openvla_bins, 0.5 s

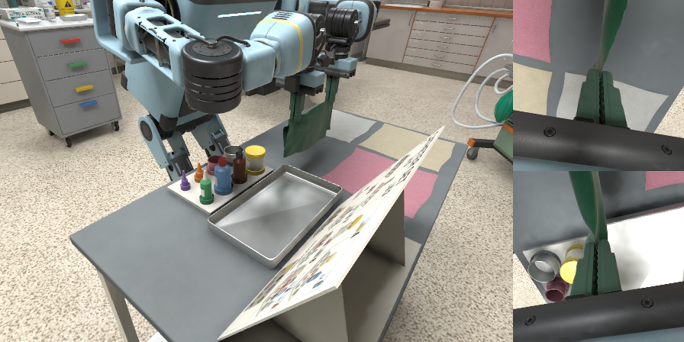R 103 -143 794, -4 84 54, 78 36 -51, 2. L 225 -222 920, -2 85 53, -78 -35 52, 2. Base. Camera 472, 3 -84 -54

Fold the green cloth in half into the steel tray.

94 151 80 128 128 128 1 94 151 80 128 128 128 4 128 128 128
